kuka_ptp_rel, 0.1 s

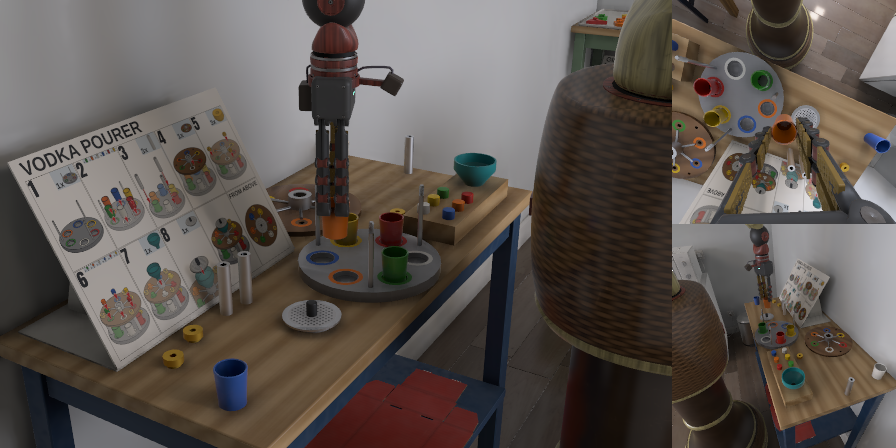R joints -18 14 44 102 1 20 0, 462 144 993, 0 1 -100, -28 96 1, 40. Torso joints 415. Camera 37 1176 1448, 35 -84 -41, -93 -38 -1

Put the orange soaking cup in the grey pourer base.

PTP_REL {A1 1.41, A2 0.58, A3 0.37, A4 -0.22, A5 -0.09, A6 -0.59, A7 -1.08}
GRIP(37.0)
